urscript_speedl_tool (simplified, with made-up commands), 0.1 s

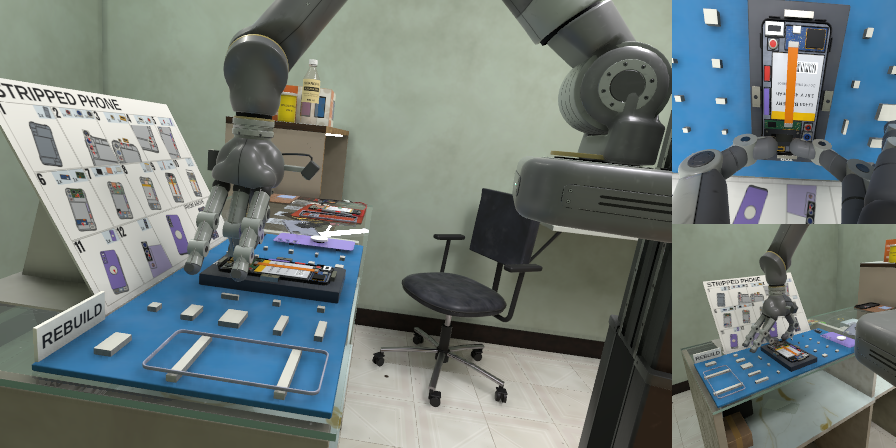R -122 192 632, 0 100 0, -10 0 -99, 14, tips 0 -20 158, 30 124 157, 0 17 160, -30 124 157. Base. Camera 240, 2 21 98, 100 -10 0

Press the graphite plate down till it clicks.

speedl(in_tool([0.006, -0.008, 0.021, -0.05, 0.07, 0.01]), a=5)
rq_move(232)
set_thumb([0.000, 0.000, 0.000])
set_index([0.000, 0.000, 0.000])
set_middle([0.000, 0.000, 0.000])
set_ring([0.000, 0.000, 0.000])
set_base([0.000, 0.000, 0.00])
